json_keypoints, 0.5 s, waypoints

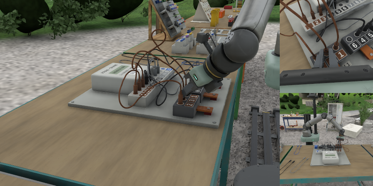R 361 516 871, 63 -33 -71, -46 -89 0, 12. Base. Camera 195 1307 1170, 34 -87 -35, -93 -36 -1
{"arm": {"points": [286.1, 555.7, 955.8, 368.5, 530.1, 870.9, 353.8, 502.2, 870.9]}, "base": [0.0, 0.0, 0.000]}

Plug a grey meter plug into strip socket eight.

{"arm": {"points": [286.5, 556.6, 957.8, 371.4, 537.8, 871.9, 349.8, 496.6, 872.2]}, "base": [0.0, 0.2, 0.000]}
